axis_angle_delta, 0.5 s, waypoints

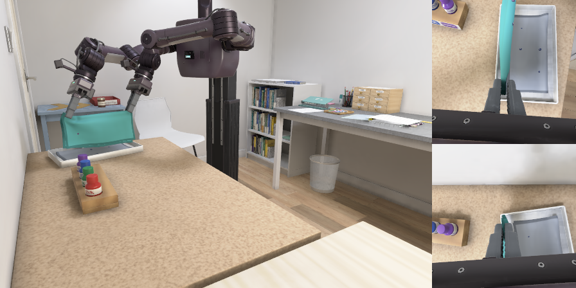R 768 -48 168, 52 0 -85, -27 -95 -17, 3. L 564 12 167, 50 -7 -86, -27 -96 -8, 9. Base. Camera 1297 903 335, -80 -54 -27, -56 83 0

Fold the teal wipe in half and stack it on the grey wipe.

right position: -0.3 -2.1 -5.9; rotation: 0.95 -0.29 0.09 13.3; gripper: 0.6
left position: -0.4 -2.5 -5.8; rotation: 0.95 -0.23 0.20 6.3; gripper: 0.5
